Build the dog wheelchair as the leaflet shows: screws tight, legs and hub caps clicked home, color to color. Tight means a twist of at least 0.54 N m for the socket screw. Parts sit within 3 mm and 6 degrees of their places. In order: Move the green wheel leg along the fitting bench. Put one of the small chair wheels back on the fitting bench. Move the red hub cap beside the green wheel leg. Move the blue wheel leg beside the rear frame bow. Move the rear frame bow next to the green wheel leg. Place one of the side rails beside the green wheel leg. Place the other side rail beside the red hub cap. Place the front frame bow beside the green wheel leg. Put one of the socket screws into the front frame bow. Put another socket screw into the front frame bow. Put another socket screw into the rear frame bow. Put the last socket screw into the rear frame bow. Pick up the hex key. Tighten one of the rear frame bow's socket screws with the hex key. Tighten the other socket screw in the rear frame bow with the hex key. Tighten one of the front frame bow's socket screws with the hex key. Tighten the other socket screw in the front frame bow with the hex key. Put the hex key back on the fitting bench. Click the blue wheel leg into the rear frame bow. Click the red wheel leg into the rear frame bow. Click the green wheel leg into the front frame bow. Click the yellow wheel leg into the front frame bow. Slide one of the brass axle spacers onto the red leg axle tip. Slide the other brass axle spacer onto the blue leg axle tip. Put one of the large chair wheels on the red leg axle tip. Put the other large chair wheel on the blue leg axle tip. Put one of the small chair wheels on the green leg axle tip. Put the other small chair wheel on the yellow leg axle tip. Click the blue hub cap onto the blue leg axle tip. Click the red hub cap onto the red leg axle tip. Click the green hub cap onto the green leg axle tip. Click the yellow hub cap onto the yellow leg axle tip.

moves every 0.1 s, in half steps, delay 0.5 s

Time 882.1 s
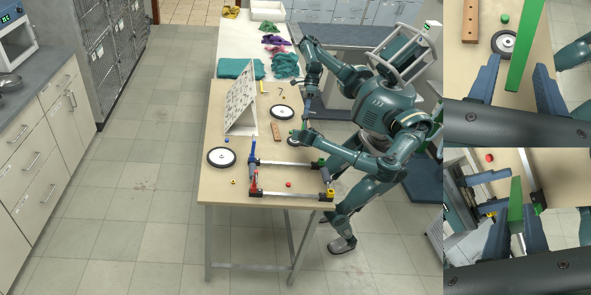C541 R609706552490583444517556581015e623663657 L605724534516557581598499482038e660692450

R532502461529440524500
R532504461528438523500
R530502459527434519500
R529502461527434516500
R532500461525432514500
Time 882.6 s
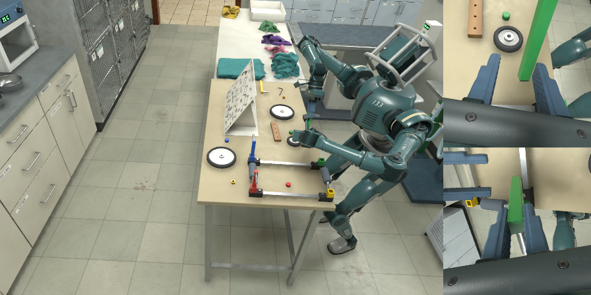C541 R614706545494590456482542589015e619658644 L604719528515557581598499482038e662689449

R533500459524432510500
R532502461524432507500 L500498500
R530504462523434506500
R529504464521436505500
R524512468517448503500
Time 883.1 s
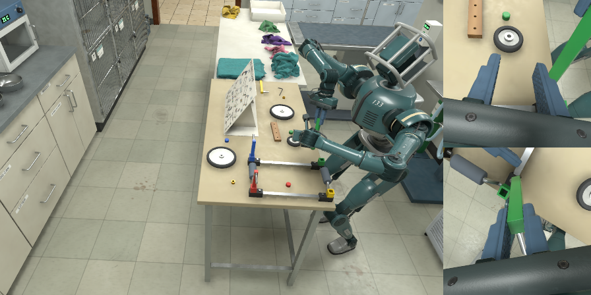C541 R623707534498598478427513567015e616655621 L604719528516557581598499481038e662689449

R519526473511460500500
R512526483507476499500
R506514494
R501502499500498500500
R500500500
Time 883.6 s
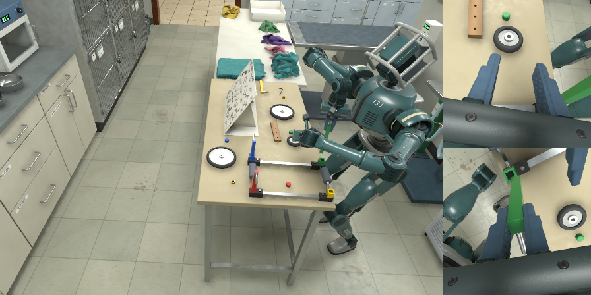C541 R630708524500600498401501516015e618657599 L604719528516557581598499481038e662689449

hold
R500502500
R500506500
R500510500
R500512500
